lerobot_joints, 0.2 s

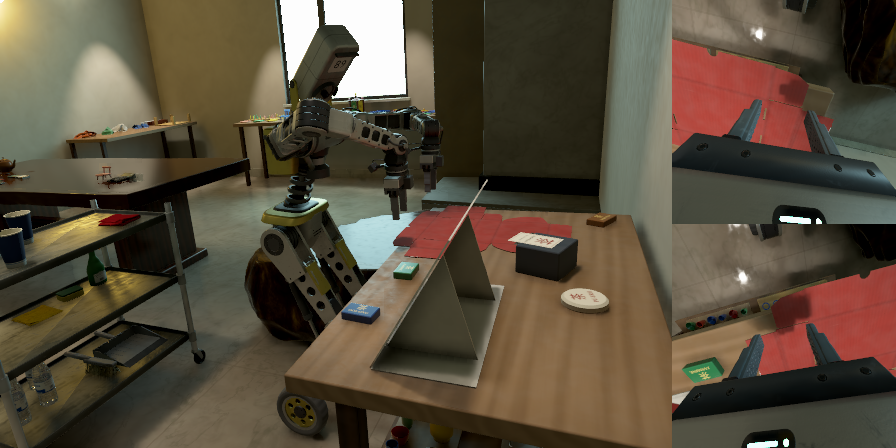R joints 116 43 -125 116 104 -63 64, 391 -159 108, 0 9 -100, 1 100 9, 60. L joints 85 51 -89 115 89 -84 63, 396 173 101, 0 -10 -99, 1 99 -10, 60. Torso joints 378. Base. Camera 872 -1549 537, -43 85 -30, 90 43 -8
{"right_j1.pos": 116.3, "right_j2.pos": 42.8, "right_j3.pos": -125.1, "right_j4.pos": 115.8, "right_j5.pos": 103.7, "right_j6.pos": -62.6, "right_j7.pos": 64.2, "right_grip.pos": 55, "left_j1.pos": 85.1, "left_j2.pos": 51.4, "left_j3.pos": -88.6, "left_j4.pos": 114.9, "left_j5.pos": 88.8, "left_j6.pos": -83.9, "left_j7.pos": 63.0, "left_grip.pos": 55, "t1.pos": 377.7, "forward.pos": 0.0, "left.pos": 0.0, "turn_left.pos": 0.0}

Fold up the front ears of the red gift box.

{"right_j1.pos": 109.0, "right_j2.pos": 41.8, "right_j3.pos": -124.5, "right_j4.pos": 114.1, "right_j5.pos": 97.2, "right_j6.pos": -59.5, "right_j7.pos": 66.3, "right_grip.pos": 55, "left_j1.pos": 81.1, "left_j2.pos": 53.8, "left_j3.pos": -90.5, "left_j4.pos": 114.2, "left_j5.pos": 85.0, "left_j6.pos": -79.9, "left_j7.pos": 60.0, "left_grip.pos": 55, "t1.pos": 377.8, "forward.pos": 0.0, "left.pos": 0.0, "turn_left.pos": 0.0}
